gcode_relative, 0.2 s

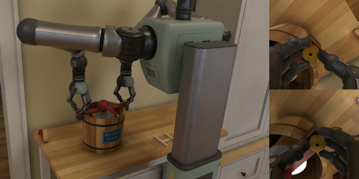R 389 44 228, 0 0 -100, -68 -73 0, 24, tips 0 -16 142, 23 15 144, 0 25 146, -23 15 144. L 388 303 229, 0 1 -100, 71 70 1, 22, tips 0 15 142, 23 -14 143, 0 -25 147, -23 -14 143. Base. Camera -789 783 806, 78 -53 -35, -54 -84 6

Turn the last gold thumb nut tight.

T1 G91 G1 X0.9 Y-1.3 Z-0.5 A0.1 B-0.1 C-10.8 S8.5
T1 M100 (thumb) 0.0 -4.2 2.4
T1 M100 (index) 0.0 0.3 1.4
T1 M100 (middle) 0.0 -1.6 1.2
T1 M100 (ring) 0.0 0.3 1.4
T2 G91 G1 X-0.1 Y-0.2 Z0.5 A0.1 B0.1 C-10.4 S7.8
T2 M100 (thumb) 0.0 -1.3 0.1
T2 M100 (index) 0.0 1.7 -0.3
T2 M100 (middle) 0.0 2.7 -0.6
T2 M100 (ring) 0.0 2.2 -0.3
